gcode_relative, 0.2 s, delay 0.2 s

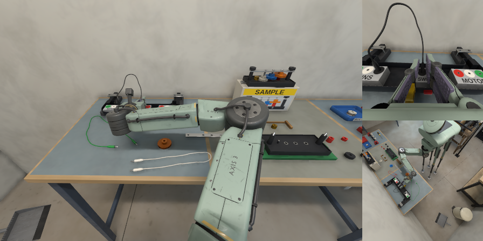R 840 188 85, 96 -1 -28, 0 -100 3, 15. Base. Head 0 38. Camera 242 0 441, 79 0 -61, 0 -100 0

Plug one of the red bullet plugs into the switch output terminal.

G91 G1 X-14.6 Y-2.7 Z11.7 A0.8 B6.3 C-0.4 S15.4
